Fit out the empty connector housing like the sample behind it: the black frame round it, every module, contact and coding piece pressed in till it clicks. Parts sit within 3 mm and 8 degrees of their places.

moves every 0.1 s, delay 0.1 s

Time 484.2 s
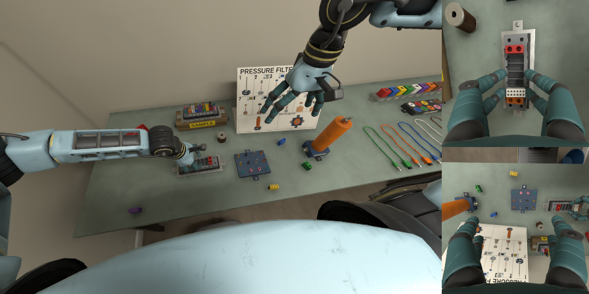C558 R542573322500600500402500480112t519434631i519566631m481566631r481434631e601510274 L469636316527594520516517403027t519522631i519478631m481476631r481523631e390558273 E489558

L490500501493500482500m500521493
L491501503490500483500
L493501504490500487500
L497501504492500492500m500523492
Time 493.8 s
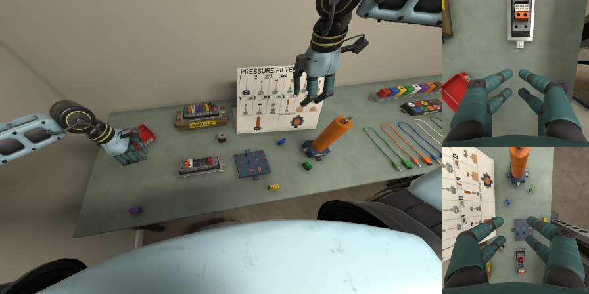C558 R559572339522597505525500403041t519471631i519528631m481528631r481472631e602515282 L421620313525597505518500402009t519513631i519488631m481487631r481513631e372549245 E489558

R511503513504453494500i500503500m500503500r500497500
R510505513504453495500
R510508512505453495500
R509512512506453496500
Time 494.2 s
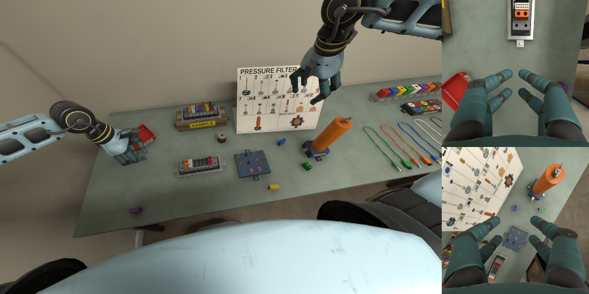C558 R562573344521595521570500429048t519468631i519532631m481532631r481468631e607521279 L421620313524597505518500402009t519513631i519488631m481487631r481513631e372549245 E489558

R509517511506453496500
R509522510507454497500
R509530509507454498500
R509537508507455499500
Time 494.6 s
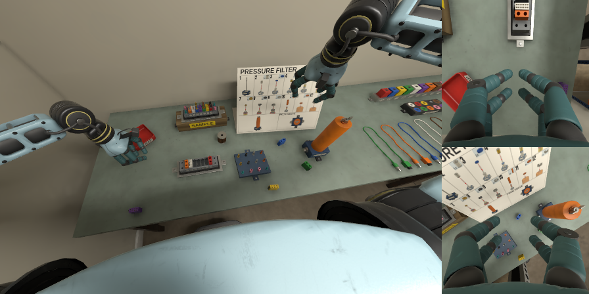C558 R565579348510593536596500473048t519468631i519532631m481532631r481468631e615533274 L421620313524597505518500402009t519513631i519488631m481487631r481513631e372549245 E489558

R508548507507456500500
R508557506506459500500
R507566505506464501500
R506573504505470501500
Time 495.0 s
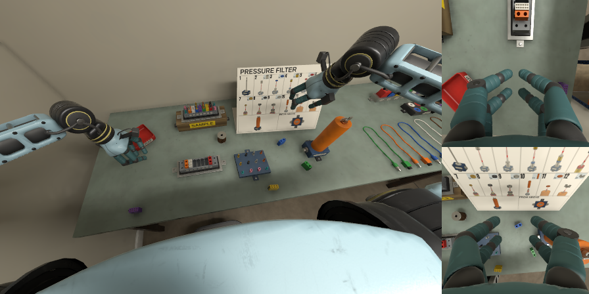C558 R567592351493590542599501515048t519468631i519532631m481532631r481468631e619548269 L421620313524597505518500402009t519513631i519488631m481487631r481513631e372549245 E489558

R505577502504477501500e501517493
R504578501503482501500
R504573499502488500500
R503563499
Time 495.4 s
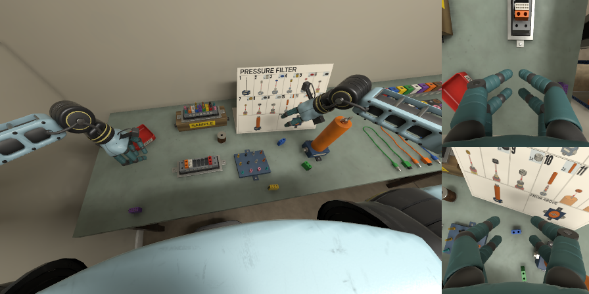C558 R568615353479588542590500544048t519468631i519532631m481532631r481468631e619556265 L421620313524597505518500402009t519513631i519488631m481487631r481513631e372549245 E489558

R503549499501497500500
R502536499
R500521499
hold
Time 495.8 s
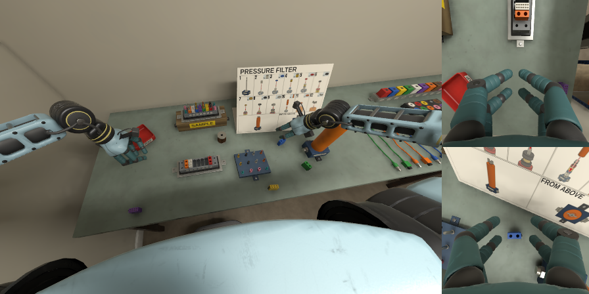C558 R569634353477588542587500549048t519468631i519532631m481532631r481468631e617546274 L421620313524597505518500402009t519513631i519488631m481487631r481513631e372549245 E489558

hold
hold
hold
hold
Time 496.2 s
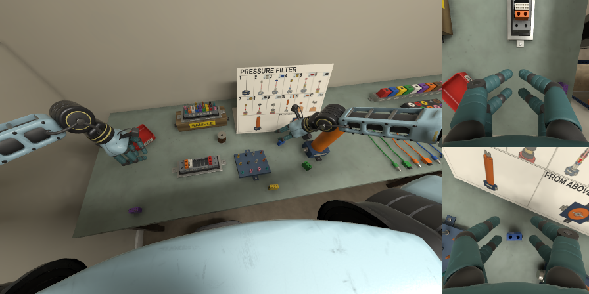C558 R568636353476588542587500549048t519468631i519532631m481532631r481468631e615544277 L421620313524597505518500402009t519513631i519488631m481487631r481513631e372549245 E489558

hold
hold
R500499497
hold
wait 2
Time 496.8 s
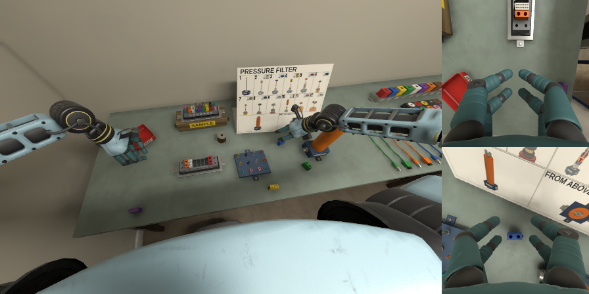C558 R568636352476588542587500549048t519468631i519532631m481532631r481468631e616544276 L421620313524597505518500402009t519513631i519488631m481487631r481513631e372549245 E489558

hold
R500504499500499500500
R499509499
R499514499
R499517498
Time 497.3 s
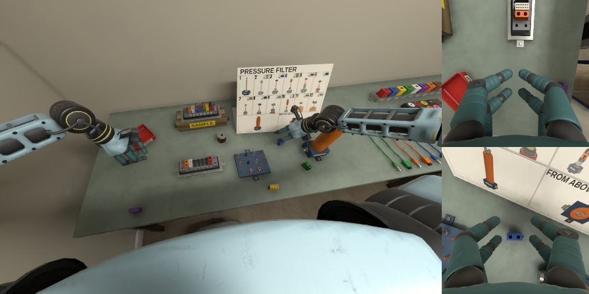C558 R568639352476588541587500550048t519468631i519532631m481532631r481468631e614544278 L421620313524597505518500402009t519513631i519488631m481487631r481513631e372549245 E489558

R499515498
R499513498
R499508498
R500505498
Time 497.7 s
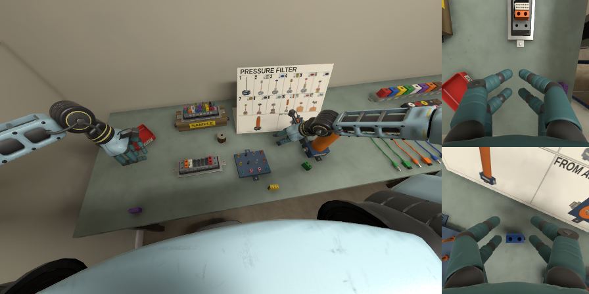C558 R568643352476588541587500550048t519468631i519532631m481532631r481468631e613543282 L421620313524597505518500402009t519513631i519488631m481487631r481513631e372549245 E489558

hold
hold
hold
Rt500505500i500494500m500494500r500506500
Ri500490500m500490500r500510500
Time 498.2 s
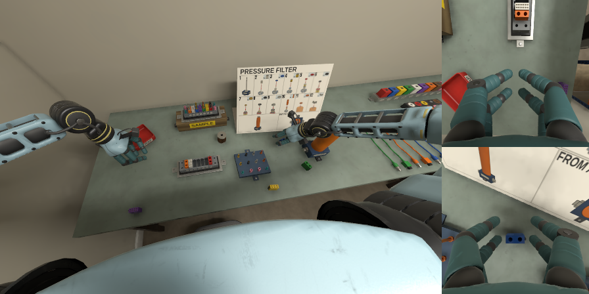C558 R568644352476588541587500550046t519469631i519531631m481531631r481469631e612544282 L421620313524597505518500402009t519513631i519488631m481487631r481513631e372549245 E489558

Rt500506500i500495500m500495500r500505500
Rt500506500i500495500m500495500r500505500
Rt500504499i500494499m500494499r500506499
Rt500514495i500478492m500478492r500522492
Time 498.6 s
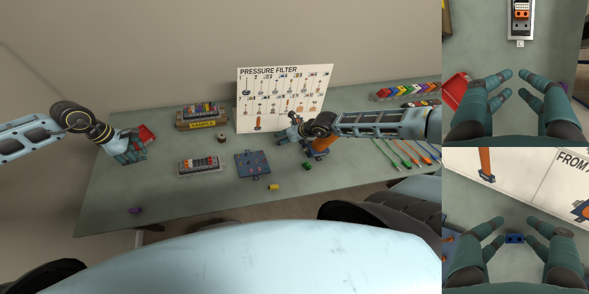C558 R568644352476588541587500550033t519476631i519525631m481525631r481475631e612544282 L421620313524597505518500402009t519513631i519488631m481487631r481513631e372549245 E489558

Rt500522490i500466483m500464483r500536483
Rm500465483r500535483
Rt500490504i500515505m500498500r500502500
Rt500487506i500520509m500498501r500502501
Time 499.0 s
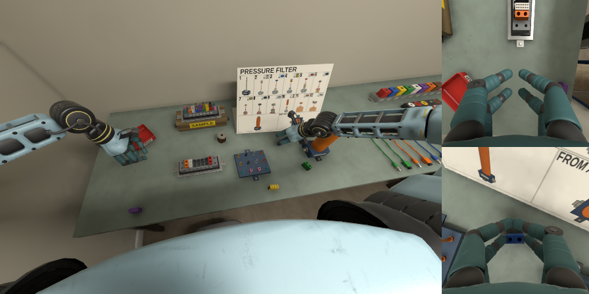C558 R568644352476588541587500550000t519490626i519503623m481524631r481476631e612544282 L421620313524597505518500402009t519513631i519488631m481487631r481513631e372549245 E489558

R500498499
R500492499m500496500r500504500
R501483499m500495499r500505499
R501467499e510497480
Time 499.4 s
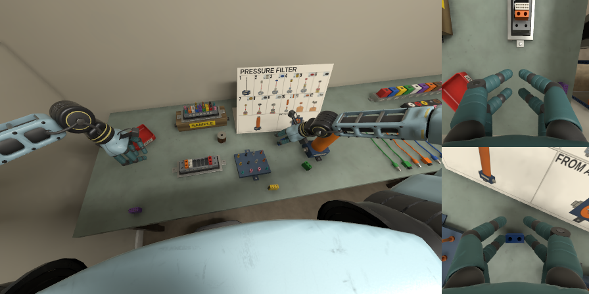C558 R568642352476588541587500550027t519478631i519521631m481525632r481475632e613543281 L421620313524597505518500402009t519513631i519488631m481487631r481513631e372549245 E489558

R501453499m500494499r500506499e515506468
R500447498e519533457
R498448498m500493498r500507498e514556458
R497458497
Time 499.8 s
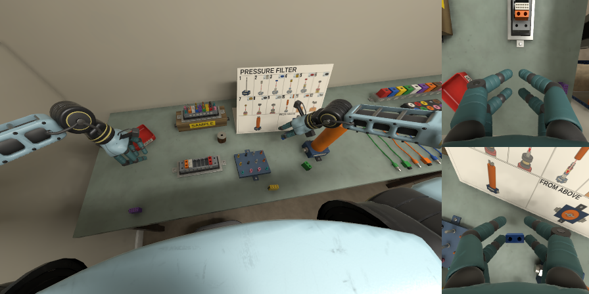C558 R569629352476588542587500550027t519478631i519521631m481525632r481475632e618546272 L421620313524597505518500402009t519513631i519488631m481487631r481513631e372549245 E489558

R498469498500499500500m500492498r500508498
R499482498m500492498r500508498
hold
R500496498m500491497r500509497
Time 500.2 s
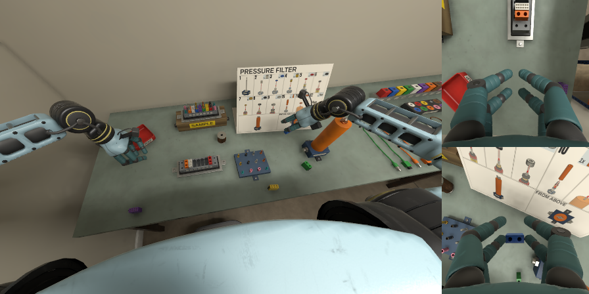C558 R568620352476588541586500550027t519478631i519521631m481524632r481476632e619560264 L421620313524597505518500402009t519513631i519488631m481487631r481513631e372549245 E489558

hold
hold
Rm500490497r500510497
hold
Rm500489497r500511497
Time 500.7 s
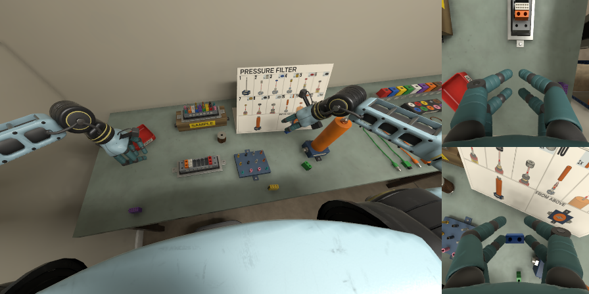C558 R568619352476588542586500550027t519478631i519521631m481524631r481476631e619561263 L421620313524597505518500402009t519513631i519488631m481487631r481513631e372549245 E489558

R499500498
R498502498499500502500
R494504497499500504500m500488497r500512497e499507500
R489508496498500506500e498514499
R481510496498499509500e495524500
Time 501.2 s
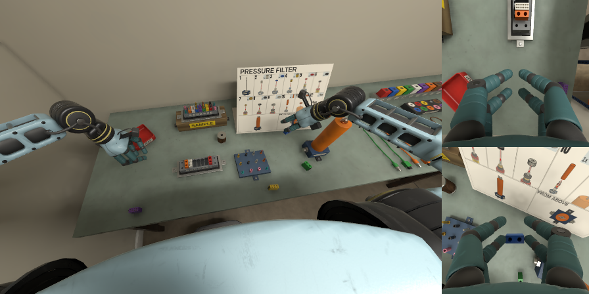C558 R566620352473587541587503550027t519478631i519521631m481524631r481476631e619562263 L421620313524597505518500402009t519513631i519488631m481487631r481513631e372549245 E489558

R471513495498497511500m500487497r500513497e493526503
R458514495497495514500
R444513495497492516500m500486497r500514497e485535513
R427509495497488517500e479539520
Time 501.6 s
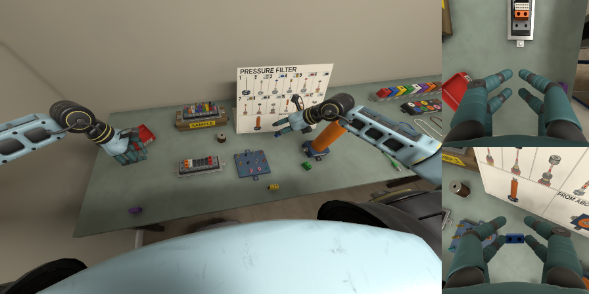C558 R557624351462585537584515553027t519478631i519521631m481524631r481476631e617569264 L421620313524597505518500402009t519513631i519488631m481487631r481513631e372549245 E489558

R411504493498484517500m500486496r500514496e473539529
R397496490499479517500m500485496e467535537
R386488485501474515500r500515496e461528546
R381480478503470513500m500485495r500515495e456519553
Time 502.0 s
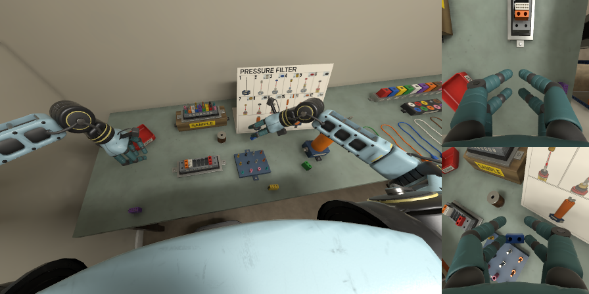C558 R524625348439576524566532568027t519478631i519522631m481524632r481476632e607583276 L421620313524597505518500402009t519513631i519488631m481487631r481513631e372549245 E489558

R381475469505467509500m500484495e452508557
R388473461507465505500r500516495e450496559
R399475456509464500500e448485558
R414480453511464496500m500483495e449475555
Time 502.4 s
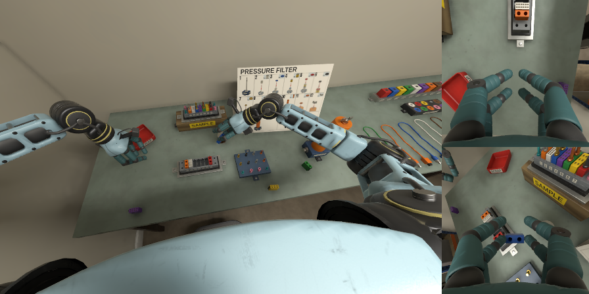C558 R487617336429570504534530589027t519478631i519522631m481524632r481476632e591584294 L421620313524597505518500402009t519513631i519488631m481487631r481513631e372549245 E489558

R431486453513466492500r500517495e451467549
R449493458514469489500m500483494e455460542
R464498464514473488500r500517494e459458534
R477503473514477487500m500482494e465460526
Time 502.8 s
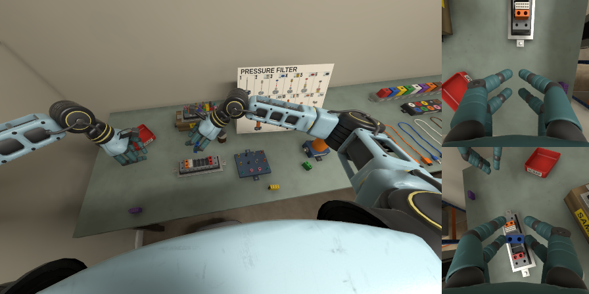C558 R467614322438578490503514599027t519478631i519522631m481524631r481476632e576573308 L421620313524597505518500402009t519513631i519488631m481487631r481513631e372549244 E489558

R487505481513481488500r500518494e469462520
R495506487511485489500m500482494e476468514
R499505492508490491500e482477509
R501503496505494494500m500481494r500519494e489486505
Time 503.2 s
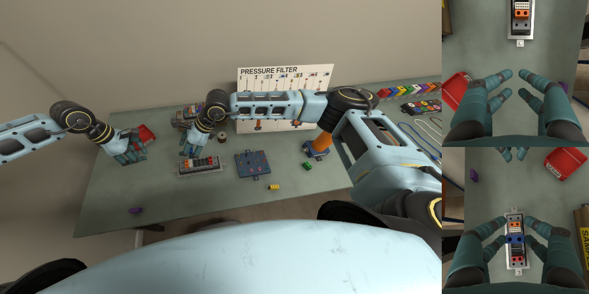C558 R464616317449585491486503599027t519478631i519522631m481524631r481476631e569564313 L421620313524597505518500402009t519513631i519488631m481487631r481513631e372549244 E489558

Rm500481493e492491503
Rr500519493
Rm500480493r500520493
hold
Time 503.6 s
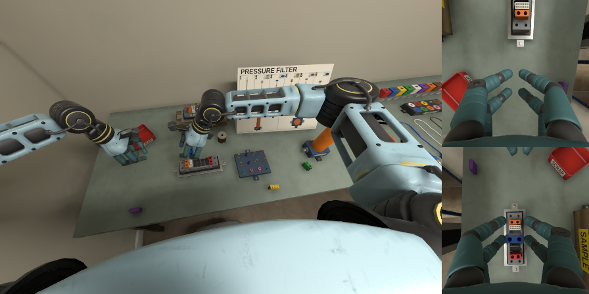C558 R464617317453588492483500598027t519478631i519522631m481523631r481476631e566560314 L421620313524597505518500402009t519513631i519488631m481487631r481513631e372549244 E489558

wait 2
Rr500521493
R502499499m500479493
Rr500521492
Rm500479492r500522492
R502500499
Rm500478492
hold
Rr500523492
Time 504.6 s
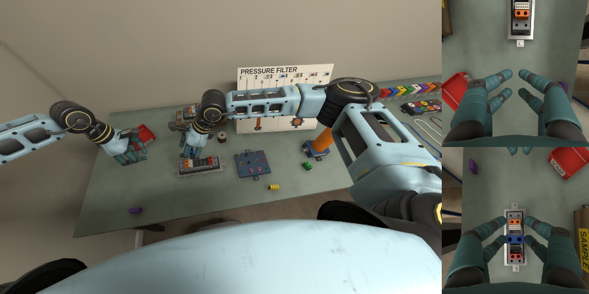C558 R465617317453588492483500599027t519478631i519522631m481523631r481476631e567560314 L421620313525597505518500402009t519513631i519488631m481487631r481513631e372549244 E489558

R501502499
R501511499m500477492r500523491
R501522499
R501528499r500524491
R501529499501500500500m500477491
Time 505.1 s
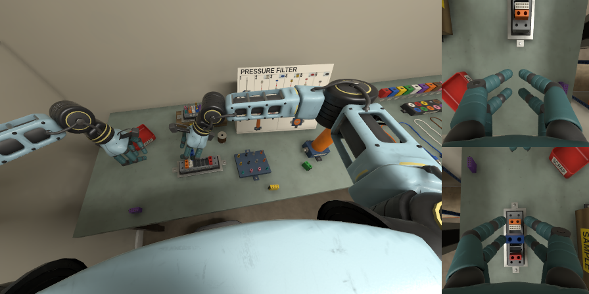C558 R465622317453588491483500599027t519478631i519522631m481523631r481476631e566562314 L421620313524597505518500402009t519513631i519488631m481487631r481513631e372549244 E489558

R502524499m500476491
R502517499
R501510499
Rr500525490
